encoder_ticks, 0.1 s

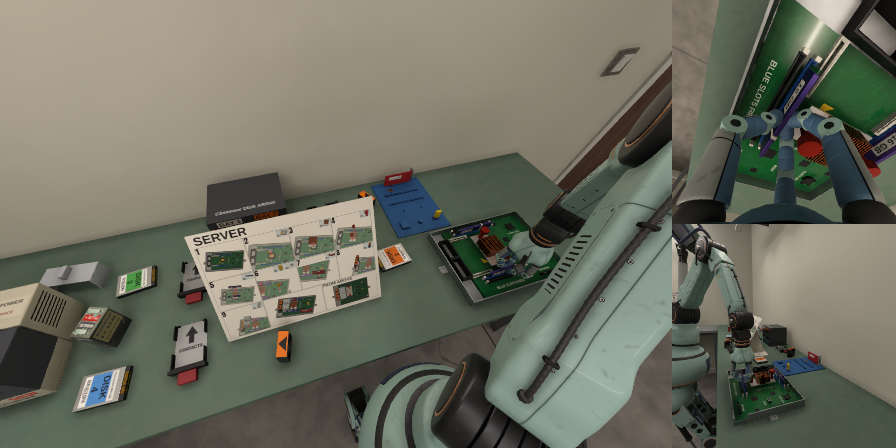R joints 56 34 113 10 30 -65, 239 -385 43, 1 -1 -100, 100 0 1, 0, tips 0 -9 145, 5 6 144, -4 6 145. Torso joints 300. Base. Camera 41 192 695, 59 -17 -79, -27 -96 0
2691,2432,3333,2162,2387,1310,0,0,-9,145,5,6,144,-4,6,145,300,0,0,2048

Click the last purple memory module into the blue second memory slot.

2689,2447,3327,2168,2381,1306,51,0,26,117,-32,-18,100,34,-19,98,299,0,0,2048
